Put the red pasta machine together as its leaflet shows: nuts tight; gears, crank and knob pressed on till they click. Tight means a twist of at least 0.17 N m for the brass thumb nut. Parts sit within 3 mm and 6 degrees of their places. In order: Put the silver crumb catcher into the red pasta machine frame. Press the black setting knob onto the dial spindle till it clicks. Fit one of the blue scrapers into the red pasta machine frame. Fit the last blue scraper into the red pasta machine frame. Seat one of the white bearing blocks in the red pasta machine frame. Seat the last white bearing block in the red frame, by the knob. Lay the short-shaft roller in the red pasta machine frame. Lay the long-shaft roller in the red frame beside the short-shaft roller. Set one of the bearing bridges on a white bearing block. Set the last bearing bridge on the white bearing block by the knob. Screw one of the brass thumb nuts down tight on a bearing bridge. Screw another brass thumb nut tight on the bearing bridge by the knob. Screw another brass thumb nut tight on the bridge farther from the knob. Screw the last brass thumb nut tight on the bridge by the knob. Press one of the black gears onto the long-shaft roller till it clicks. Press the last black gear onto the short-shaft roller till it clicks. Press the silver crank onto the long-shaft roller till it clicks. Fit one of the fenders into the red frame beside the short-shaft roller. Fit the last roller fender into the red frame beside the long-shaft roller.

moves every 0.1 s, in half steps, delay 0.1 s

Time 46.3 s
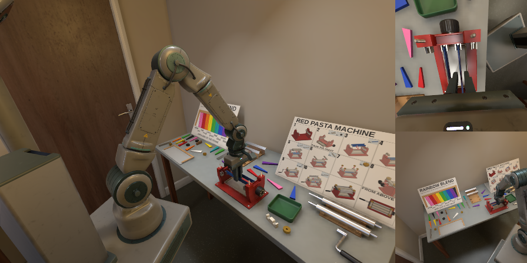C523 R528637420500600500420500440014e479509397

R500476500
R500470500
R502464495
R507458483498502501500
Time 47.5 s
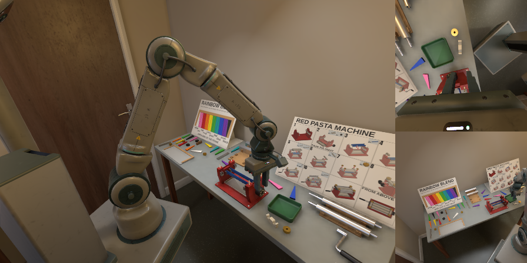C523 R545625385499600501410500456026e480505382

R523592447
R513578472500504500500
R504548489
R501520497
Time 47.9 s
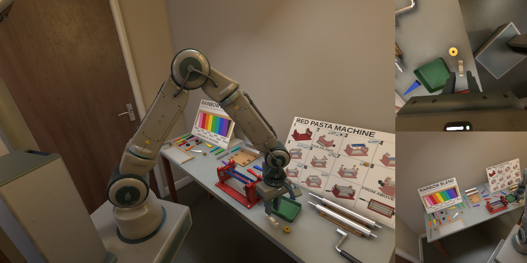C523 R550642375499600501408500460026e494514379

R500504500499500498500
hold
hold
hold
R500506500500502500500
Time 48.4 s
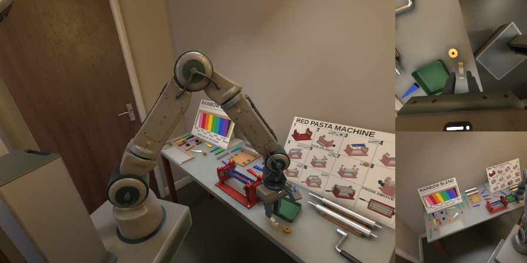C523 R550643374500600500408500460026e496515379

R500516500
R499530498500504500500
R499538498
R501532497
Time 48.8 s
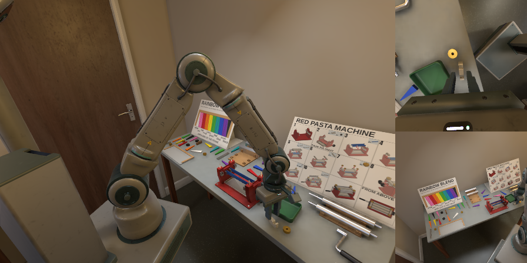C523 R550646374500600500408500462026e498517379

R502520499
R500510500
hold
hold
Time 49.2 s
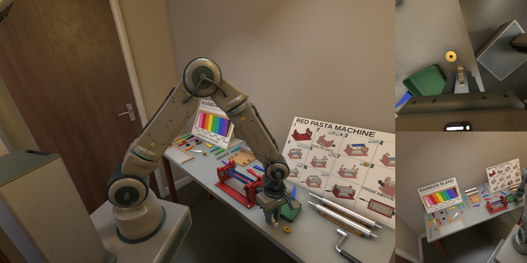C523 R550651374500600500407500462026e501519379

hold
hold
R500500500500500500474
hold
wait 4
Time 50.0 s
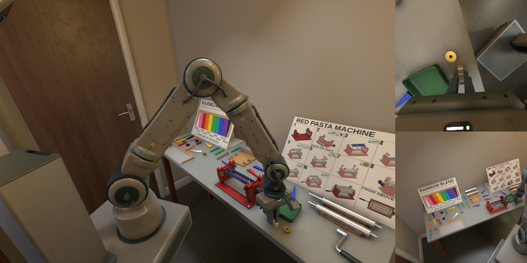C523 R550651374500600500407500462011e501520379

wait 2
R500492500
R500476500
R499462503500502500500
R496456506500504500500
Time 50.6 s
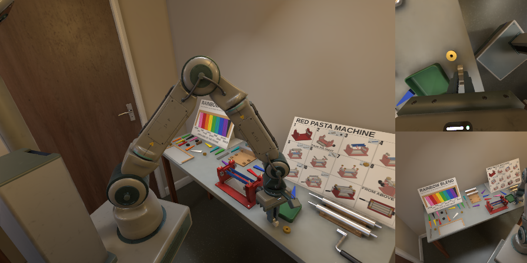C523 R550648374500600500407500462011e500518379

R490442520500512500500e457468521
R482416537500522500500
R472396558498532501500
R465394572498540501500
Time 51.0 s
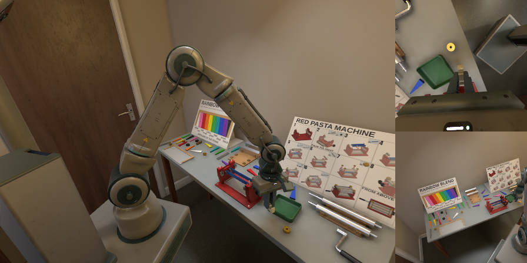C523 R548634380501600500404501473011e491511382

R460402583499548503500
R455410592501554502500
R454418599500558500500
R450428604500560500500
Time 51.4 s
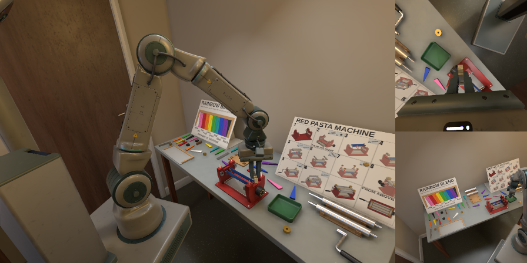C523 R539614397500600500400500507011e472502386

R448442609500564500500
R446456614500568500500
R447482616501568502500
R448514613501566502500
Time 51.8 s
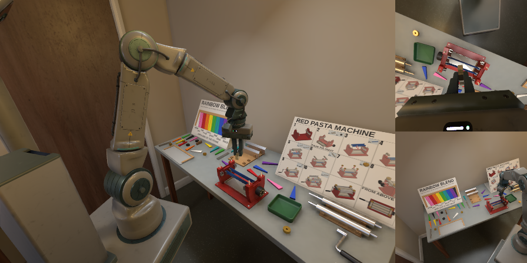C523 R528603419501600500414501550011e460499388

R455550597500558500500
R465584574500544500500
R478594546500528500500
R491580522502514499500
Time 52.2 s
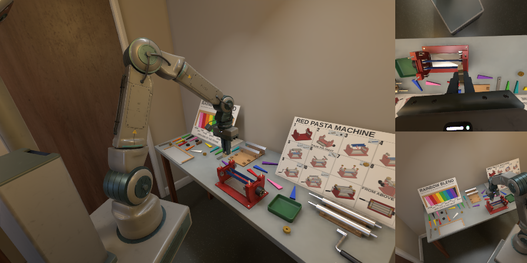C523 R519615437500600499437501578011e459502400

R496548506
R498520501
hold
R500500500
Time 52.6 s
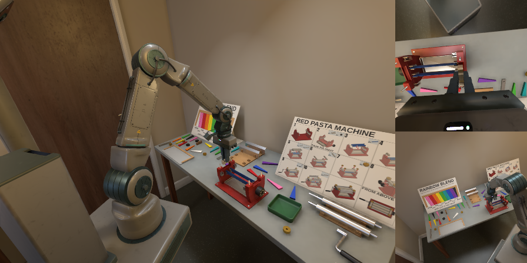C523 R518624439500600500440500580011e462506406

hold
hold
R500500500
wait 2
R500504500499500503500
R500508500
R500514500
R497520499
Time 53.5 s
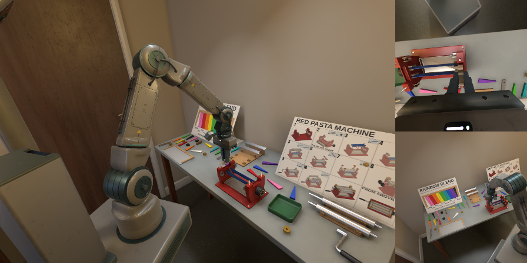C523 R518624439499600500440500580011e463506407

R497524499
R500524500
R500520500
R500512500
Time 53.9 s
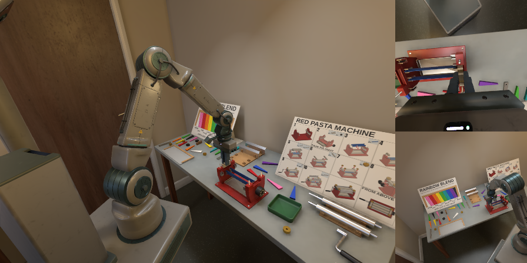C523 R518629439499600500440500580011e464508409

R501506502501500502500
hold
hold
R502504499
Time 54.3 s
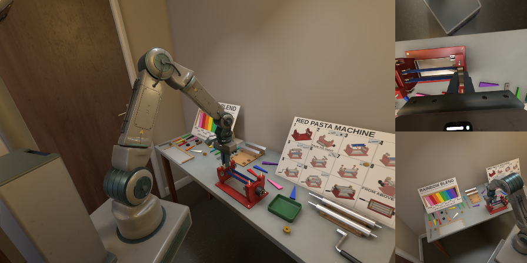C523 R518631439499600500440499580011e466509409

R502506499
R500506500
R501506502
hold
